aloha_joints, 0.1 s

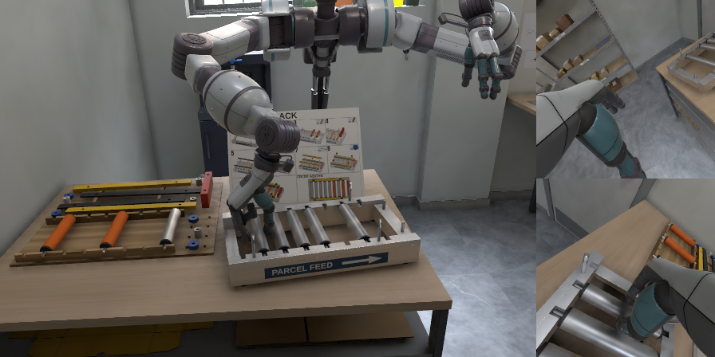R joints 107 35 -108 73 74 -85 127, 841 -290 920, -1 22 -98, 10 -97 -22, 13, tips 22 35 153, 23 81 155, 9 56 79. L joints 37 69 5 135 66 -94 40, 525 378 1180, 0 0 -100, -100 0 0, 119, tips 21 14 152, 30 -130 154, 6 -130 154. Torso joints 512. Base. Camera 1812 -271 1512, -91 1 -42, 4 100 -5
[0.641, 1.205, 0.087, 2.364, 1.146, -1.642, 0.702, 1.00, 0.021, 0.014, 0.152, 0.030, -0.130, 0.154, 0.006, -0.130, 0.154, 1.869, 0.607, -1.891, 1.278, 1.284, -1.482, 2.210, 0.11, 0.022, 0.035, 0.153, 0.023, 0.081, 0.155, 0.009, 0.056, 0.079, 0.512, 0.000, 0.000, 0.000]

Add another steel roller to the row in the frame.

[0.641, 1.205, 0.086, 2.364, 1.146, -1.642, 0.702, 1.00, 0.021, 0.014, 0.152, 0.030, -0.130, 0.154, 0.006, -0.130, 0.154, 1.869, 0.607, -1.891, 1.278, 1.284, -1.482, 2.209, 0.12, 0.022, 0.034, 0.153, 0.024, 0.082, 0.155, 0.009, 0.055, 0.079, 0.512, 0.000, 0.000, 0.000]
